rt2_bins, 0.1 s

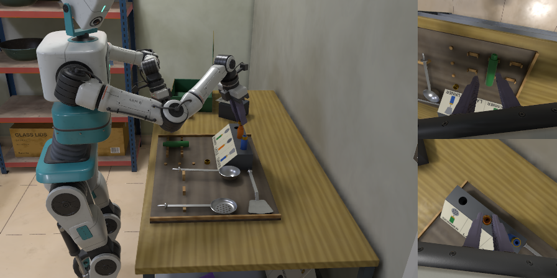R 638 -40 157, 33 15 -93, 39 -92 0, 21. L 368 41 100, 27 -20 -94, -16 95 -25, 39. Base. Camera 219 -1427 794, 18 87 -45, 98 -19 2

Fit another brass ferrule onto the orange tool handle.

0 128 128 128 128 128 128 255 123 129 126 137 121 120 177 128 128 128
